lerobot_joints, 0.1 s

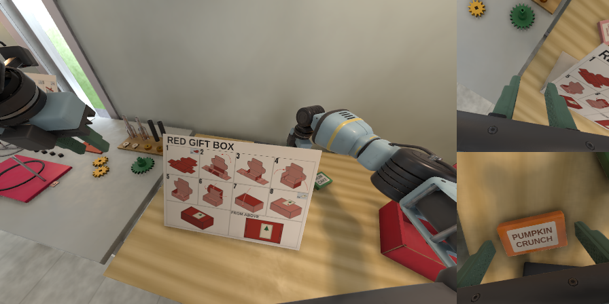R joints 101 32 -74 49 76 -86 110, 658 -346 31, 1 2 -100, -100 8 -1, 110. L joints 126 55 -68 124 89 -104 70, 456 246 316, 39 2 -92, 4 -100 0, 35. Torso joints 407. Base. Camera 196 -8 518, 73 -7 -68, -10 -100 0
{"right_j1.pos": 100.6, "right_j2.pos": 31.9, "right_j3.pos": -73.7, "right_j4.pos": 48.7, "right_j5.pos": 75.9, "right_j6.pos": -85.6, "right_j7.pos": 109.8, "right_grip.pos": 100, "left_j1.pos": 126.3, "left_j2.pos": 54.7, "left_j3.pos": -67.8, "left_j4.pos": 124.0, "left_j5.pos": 89.5, "left_j6.pos": -104.5, "left_j7.pos": 69.7, "left_grip.pos": 32, "t1.pos": 406.8, "forward.pos": 0.0, "left.pos": 0.0, "turn_left.pos": 0.0}

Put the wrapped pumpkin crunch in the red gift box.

{"right_j1.pos": 99.6, "right_j2.pos": 31.3, "right_j3.pos": -73.7, "right_j4.pos": 47.5, "right_j5.pos": 75.4, "right_j6.pos": -84.3, "right_j7.pos": 109.2, "right_grip.pos": 100, "left_j1.pos": 126.3, "left_j2.pos": 54.7, "left_j3.pos": -67.8, "left_j4.pos": 124.0, "left_j5.pos": 89.5, "left_j6.pos": -104.4, "left_j7.pos": 69.7, "left_grip.pos": 32, "t1.pos": 406.9, "forward.pos": -0.1, "left.pos": -0.1, "turn_left.pos": 0.0}
